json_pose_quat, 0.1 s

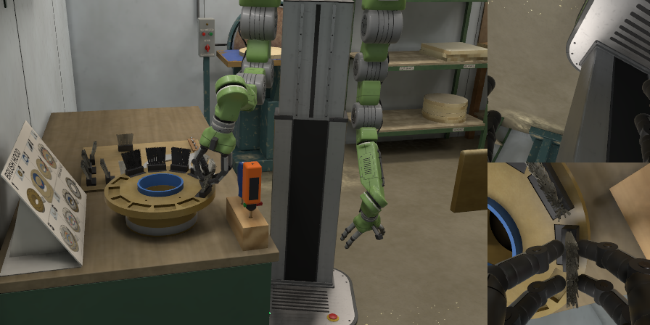R 533 -301 1000, -6 -25 -97, 19 95 -26, 9, tips 19 -11 145, 18 14 146, -18 13 146, -18 -11 145. L 88 215 595, -53 0 -85, 36 -90 -23, 126, tips 18 74 147, 18 -74 147, -18 -74 147, -18 74 147. Base. Camera 1853 -97 1577, -93 -7 -37, -9 100 2
{"right": {"position": [0.533, -0.301, 1.000], "rotation": [0.017, -0.100, -0.986, 0.130], "gripper": 0.009, "thumb": [0.019, -0.011, 0.145], "index": [0.018, 0.014, 0.146], "middle": [-0.018, 0.013, 0.146], "ring": [-0.018, -0.011, 0.145]}, "left": {"position": [0.088, 0.215, 0.595], "rotation": [0.063, -0.937, -0.212, 0.270], "gripper": 0.126, "thumb": [0.018, 0.074, 0.147], "index": [0.018, -0.074, 0.147], "middle": [-0.018, -0.074, 0.147], "ring": [-0.018, 0.074, 0.147]}, "base": [0.000, 0.000, 0.000]}

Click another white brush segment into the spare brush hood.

{"right": {"rotation": [0.018, -0.100, -0.986, 0.130], "gripper": 0.012, "thumb": [0.019, -0.012, 0.145], "middle": [-0.018, 0.014, 0.145], "ring": [-0.018, -0.013, 0.145]}}
